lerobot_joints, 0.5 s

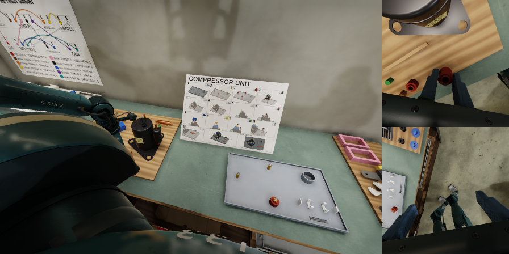R joints 137 72 -125 118 -73 93 77, 368 -331 281, -1 0 -100, -57 -82 0, 110. L joints 49 114 -84 121 -93 54 -9, 212 505 80, 0 0 -100, -29 -96 0, 26. Torso joints 477. Base. Head 41 41. Camera 93 54 552, 57 49 -66, 65 -76 0
{"right_j1.pos": 137.2, "right_j2.pos": 71.7, "right_j3.pos": -124.8, "right_j4.pos": 117.9, "right_j5.pos": -72.9, "right_j6.pos": 93.3, "right_j7.pos": 77.0, "right_grip.pos": 100, "left_j1.pos": 48.6, "left_j2.pos": 114.1, "left_j3.pos": -84.2, "left_j4.pos": 120.7, "left_j5.pos": -92.5, "left_j6.pos": 53.8, "left_j7.pos": -8.7, "left_grip.pos": 23, "t1.pos": 476.6, "forward.pos": 0.0, "left.pos": 0.0, "turn_left.pos": 0.0, "pan.pos": 40.5, "tilt.pos": 41.3}

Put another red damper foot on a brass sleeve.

{"right_j1.pos": 137.2, "right_j2.pos": 71.7, "right_j3.pos": -124.8, "right_j4.pos": 117.9, "right_j5.pos": -72.9, "right_j6.pos": 93.3, "right_j7.pos": 77.0, "right_grip.pos": 100, "left_j1.pos": 49.7, "left_j2.pos": 96.3, "left_j3.pos": -71.0, "left_j4.pos": 125.8, "left_j5.pos": -99.3, "left_j6.pos": 70.5, "left_j7.pos": 14.8, "left_grip.pos": 22, "t1.pos": 476.6, "forward.pos": -0.2, "left.pos": 0.1, "turn_left.pos": 0.0, "pan.pos": 40.5, "tilt.pos": 41.3}
